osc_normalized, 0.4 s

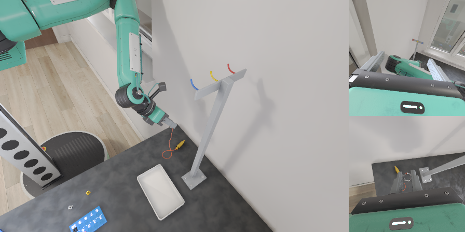R 418 -626 199, 55 -42 -72, -21 -91 37, 21. L 361 -120 765, 29 -93 -22, -96 -29 -5, 110. Camera 93 -923 756, 49 43 -76, 72 -69 8

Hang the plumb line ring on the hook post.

[0.316, -0.058, 0.458, -0.235, -0.022, 0.195, 1.00, 0.000, 0.002, 0.000, 0.000, 0.000, 0.000, -1.00]
